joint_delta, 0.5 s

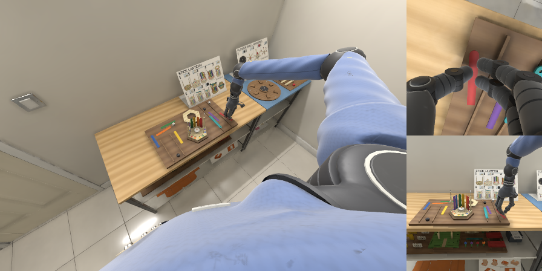R joints 78 54 -104 86 -66 -6 2, 763 -481 63, 1 0 -100, -50 86 -1, 3, tips 0 -13 175, 15 13 177, -15 12 178. Torso joints 856. Base. Head -20 55. Camera 125 -34 881, 53 -19 -82, -34 -94 0

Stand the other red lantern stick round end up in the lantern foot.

R496498500494505500495504t500497502i500502501m500502501 B500500500 E501500
